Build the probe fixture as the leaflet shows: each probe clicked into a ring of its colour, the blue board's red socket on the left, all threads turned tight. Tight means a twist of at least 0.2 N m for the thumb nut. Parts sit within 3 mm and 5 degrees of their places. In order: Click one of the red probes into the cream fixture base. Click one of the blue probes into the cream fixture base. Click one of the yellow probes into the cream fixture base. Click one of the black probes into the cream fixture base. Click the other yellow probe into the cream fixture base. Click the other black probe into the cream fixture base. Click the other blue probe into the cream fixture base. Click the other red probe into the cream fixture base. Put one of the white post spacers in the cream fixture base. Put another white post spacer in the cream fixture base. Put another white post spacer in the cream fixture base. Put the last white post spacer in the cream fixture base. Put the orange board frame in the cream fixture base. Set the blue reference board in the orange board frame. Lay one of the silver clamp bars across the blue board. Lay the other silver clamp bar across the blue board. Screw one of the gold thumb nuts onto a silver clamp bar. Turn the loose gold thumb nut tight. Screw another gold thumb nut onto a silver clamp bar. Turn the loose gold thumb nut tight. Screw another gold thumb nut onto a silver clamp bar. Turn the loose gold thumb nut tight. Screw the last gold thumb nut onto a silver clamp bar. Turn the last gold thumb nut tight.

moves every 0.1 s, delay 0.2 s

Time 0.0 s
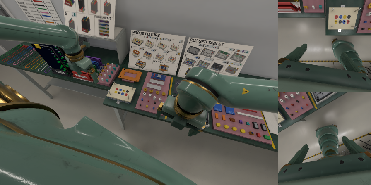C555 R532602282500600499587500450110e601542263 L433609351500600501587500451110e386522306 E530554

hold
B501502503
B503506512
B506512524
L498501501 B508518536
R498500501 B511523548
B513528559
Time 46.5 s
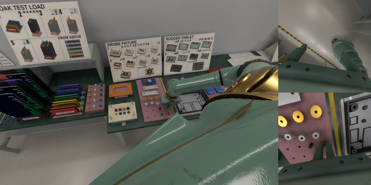C554 R548666339500600500599500515010e600566319 L363610214499600501579500562110e387522153 E462553

R486459498
R473460496
R459470493
R450481492
R446492491
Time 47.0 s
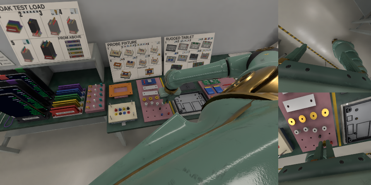C554 R537648338500600500599500515010e600560322 L363610214499600501579500562110e387522153 E462553

R444497491
R443499491
R445499491
R444500490
R444500490
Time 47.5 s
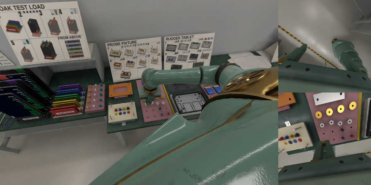C554 R509645333500600500599500515010e580580326 L363610214499600500579500562110e387522153 E462553

R445499491e447522501
R445499491
R445500491
R446502491
R453513492
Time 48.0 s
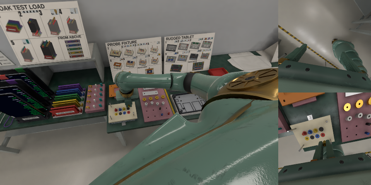C554 R480645329501600500599499515010e552590326 L363609214499600500579500562110e387522153 E462553

R462524493
R478531496
R492530499
R500522501
R502513500
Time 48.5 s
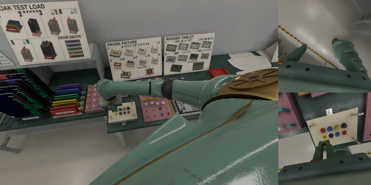C554 R464657326501600500599499515010e535594321 L363609214499600501579500562110e387522153 E462553

R502506500
hold
hold
hold
R501501500
R501502500
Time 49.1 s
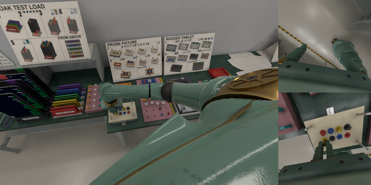C554 R464660326500600500599500515010e535595319 L363609214499600501579500562110e387522153 E462553

R500503500
R500505500
R500506500
R501505500
hold
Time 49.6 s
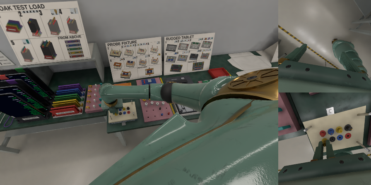C554 R464662326500600500599500515010e535596319 L363609214499600501579500562110e387522153 E462553

hold
hold
R500505500
R500507500
R500509500
R500510500500499500500
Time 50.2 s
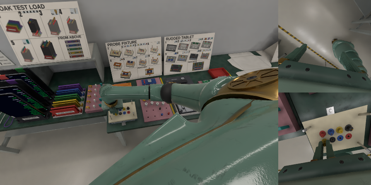C554 R464663327500600500599500515010e534596319 L363609214499600501579500562110e387522154 E462553

hold
hold
R500503500
R500500500500500500510
R500500500500500500509
R500498500
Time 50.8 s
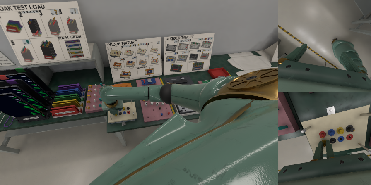C554 R464664326500600500599500516013e534596318 L363609214499600501579500562110e387522154 E462553

R501492499
R501485500
R503475500
R508468501
R523469504
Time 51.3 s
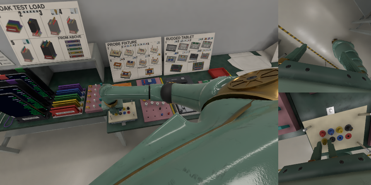C554 R464660326500600500599500516019e536595320 L363609214499600501579500562110e387522153 E462553

R537476506
R548487507
R551495508
R552499508
R552500508499500499503
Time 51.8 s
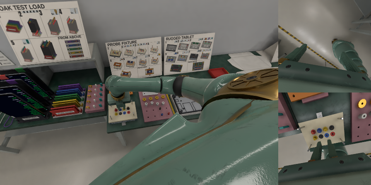C554 R480649329500600501599500516019e555590325 L363609214499600501579500562110e387522153 E462553

R553500509
R552500509
R552500508500500500500
R552500508
R552500508
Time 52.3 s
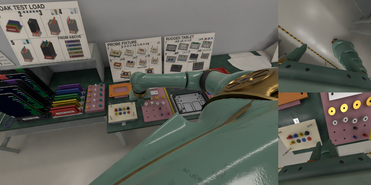C554 R507648333500600500599500516022e580581324 L363609214499600501579500562110e387522153 E462553

R551502508
R546511507
R537520506
R523527504
R510527501
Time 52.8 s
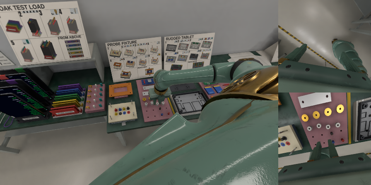C554 R532652337500600500599500516022e597567321 L363609214499600501579500562110e387522153 E462553

R502520500
R500511500
hold
hold
hold
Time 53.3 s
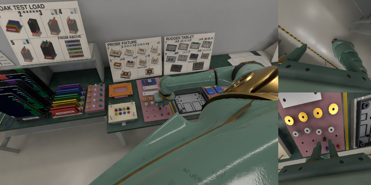C554 R536662337500600499599500516022e596571319 L363609214499600501579500562110e387522153 E462553

R500504500
R500508500
R500513500
R500514500
R500512499
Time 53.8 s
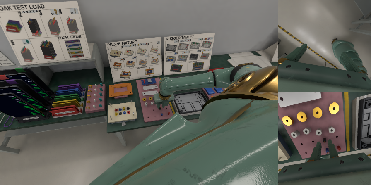C554 R536665338500600499599500516022e596573319 L363609214499600501579500562110e387522153 E462553

R501508499
R500505499
R500503500
hold
hold
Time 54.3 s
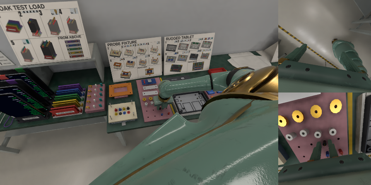C554 R536669337500600499599500516022e594576318 L363609214499600501579500562110e387522153 E462553

R500500500500500500478
hold
hold
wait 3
R501493500
R501484500
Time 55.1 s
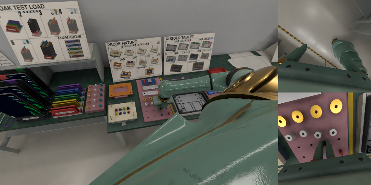C554 R536669337500600499599500516010e594576318 L363609214499600501579500562110e387522153 E462553

R500473500
R497466499
R488460498
R476460496
R464469494
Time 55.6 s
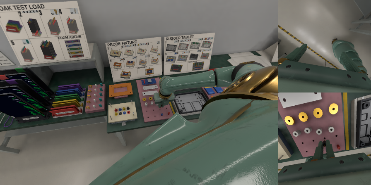C554 R536657337500600500599500516010e597568321 L363609214499600501579500562110e387522153 E462553

R455480492
R449489491
R447495492
R448499492
R448499491
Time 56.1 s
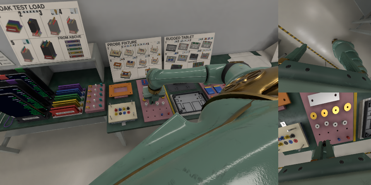C554 R515645334501600499599500516010e582578325 L363609214499600500579500562110e387522153 E462553

R448499491
R448500491e451519499
R449500491e450516497
R450502491
R457514493
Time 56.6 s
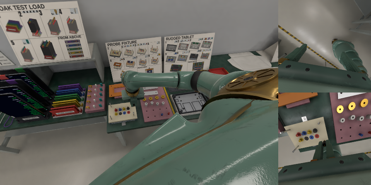C554 R488646330501600499599499516010e557589326 L363610214499600500579500562110e387522153 E462553

R467526495
R482531497
R494529499
R501521500
R502513500
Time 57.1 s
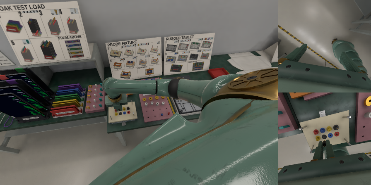C554 R470656327501600500599499516010e542595321 L363610214499600501579500562110e387522153 E462553

hold
hold
hold
R501500500
hold
R501500500
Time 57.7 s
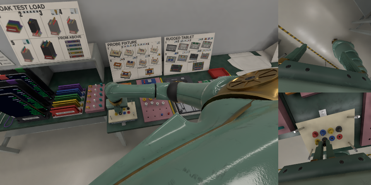C554 R471660327500600500599500516010e542596320 L363610214499600501579500562110e387522153 E462553

R501500500
R501500500
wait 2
R500501500
R501502500
R501503499
R500504499
R500505500
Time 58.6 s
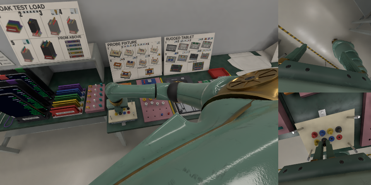C554 R471661327500600500599500516010e542596320 L363610214499600501579500562110e387522153 E462553

R500505500
hold
hold
hold
R501504500
R501507500
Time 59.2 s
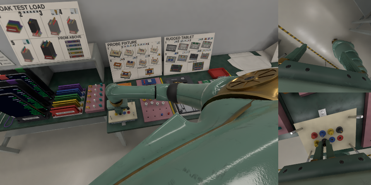C554 R471663327500600500599500516010e542596319 L363610214499600501579500562110e387522153 E462553

R501509500
R501510500
hold
hold
R501503500
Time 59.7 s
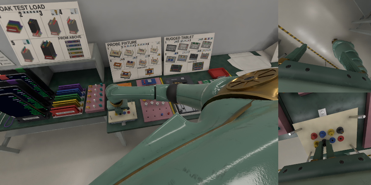C554 R471665327500600500599500516010e541597319 L363610214499600501579500562110e387522154 E462553

R501501500500500500510
R501500500500500500509
hold
hold
R500498500
R500492500
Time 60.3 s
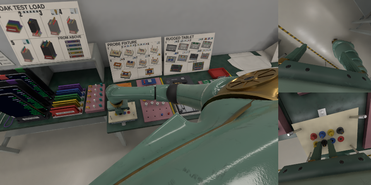C554 R471665327500600500599500516019e541597319 L363610214499600501579500562110e387522153 E462553

R501484500
R504473500
R510467499
R526469499
R541477499
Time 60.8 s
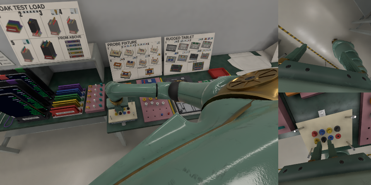C554 R473655327500600500599500516019e545594322 L363610214499600501579500562110e387522153 E462553

R552488500
R556496500499501499503
R556500499
R555500499
R557500499500500500500
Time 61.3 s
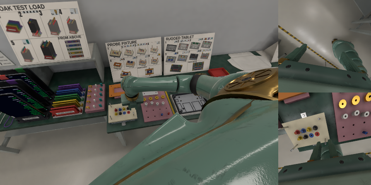C554 R497649327500600500599500515022e569587324 L363610214499600501579500562110e387522153 E462553

R557500500
R557500499
R555502499
R550510500
R543520500
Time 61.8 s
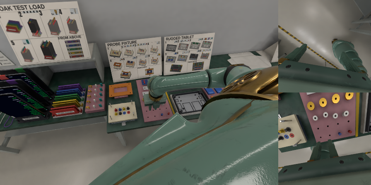C554 R526649326500600500599500515022e595571321 L363610214499600501579500562110e387522153 E462553

R527527500
R511527500
R502521500
R500512500
R500505500
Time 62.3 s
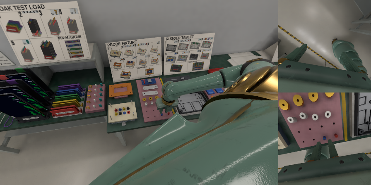C554 R538661326500600499599500515022e600568318 L363610214499600501579500562110e387522153 E462553

hold
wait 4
R499499500
hold
hold
hold
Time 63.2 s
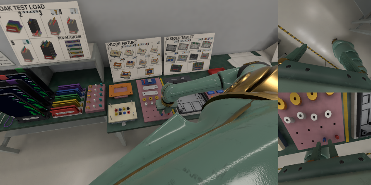C554 R538662326500600500599500515022e599569318 L363610214499600501579500562110e387522153 E462553

R500504500
R500508500
R501512499
R501514499
R500512500
R500508500
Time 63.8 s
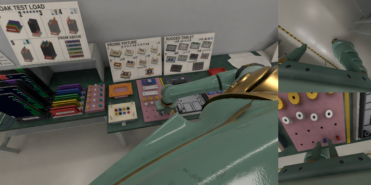C554 R538666326500600499599500515022e598572317 L363610214499600501579500562110e387522153 E462553

R500505500
R500503500
R500501500
hold
R500500500500500500478
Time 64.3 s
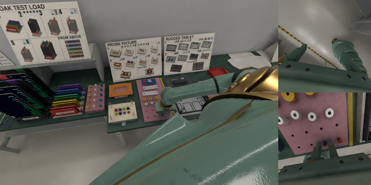C554 R538669326500600499599500515022e597574316 L363610214499600501579500562110e387522153 E462553

hold
hold
hold
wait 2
R500492500
R500483500
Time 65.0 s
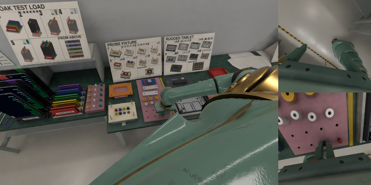C554 R538669326500600499599500515010e597574316 L363610214499600501579500562110e387522153 E462553

R500472500
R497464500
R485459500
R472460500
R458470500
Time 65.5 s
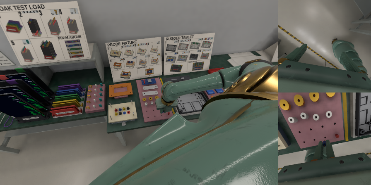C554 R536655327500600500599500515010e600566319 L363610214499600501579500562110e387522153 E462553

R450481500
R445491501
R444497501
R443499501
R443499501
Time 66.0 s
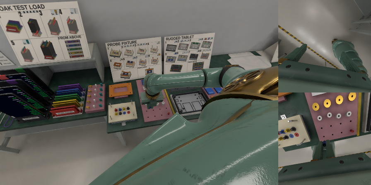C554 R511646327500600499599500515010e582580324 L363610214499600500579500562110e387522153 E462553

R444499501
R446502501
R452513501
R462525501
R479531500
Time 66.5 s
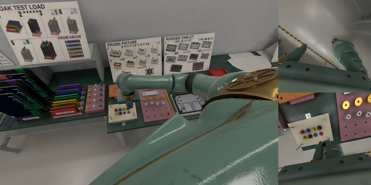C554 R483648328501600500599499515010e555590325 L363610214499600500579500562110e387522153 E462553

R493530500
R501522500
R501513500
R501506500
R501502500
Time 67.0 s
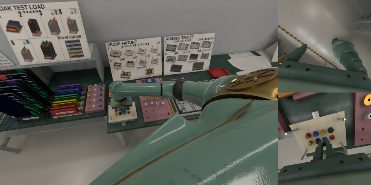C554 R477660328500600500599500515010e548595321 L363610214499600501579500562110e387522153 E462553

hold
hold
R501500500
R501502500
R500504500
R500505500
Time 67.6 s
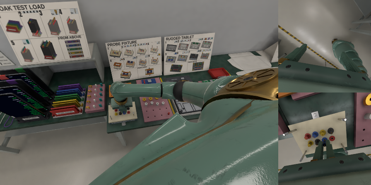C554 R477661328500600500599500515010e548596321 L363610214499600501579500562110e387522153 E462553

R500505500
R500504500
R500503500
hold
hold
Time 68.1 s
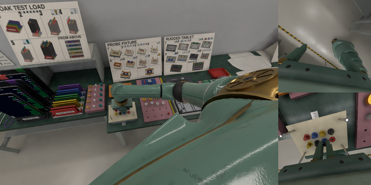C554 R477663328500600500599500515010e548596320 L363610214499600501579500562110e387522154 E462553

hold
R500504500
R501507500
R500509500
R500510500
hold
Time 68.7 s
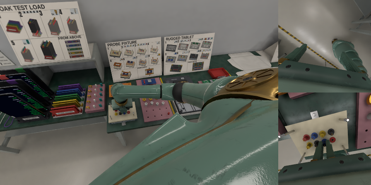C554 R477664329500600500599500515010e548596320 L363610214499600501579500562110e387522154 E462553

hold
R500503500
R500501500500500500510
R500500500500500500509
hold
hold
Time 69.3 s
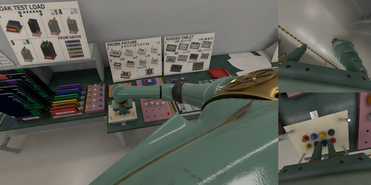C554 R477665328500600500599500515019e548597319 L363610214499600501579500562110e387522153 E462553

R500498499
R500492499
R500485500
R503475501
R508468500
R522469500
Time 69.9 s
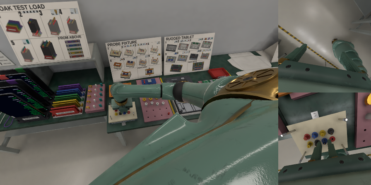C554 R477659328500600500599500515019e549595321 L363610214499600501579500562110e387522153 E462553

R537475500
R548486500
R552495500
R553499499e550485495
R553500500499500499503
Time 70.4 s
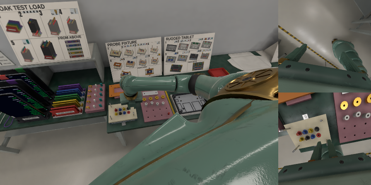C554 R496649328500600500599500515019e568588325 L363610214499600501579500562110e387522153 E462553

R553500500
R553500500
R552500500500500500500
R552500501
R552500501
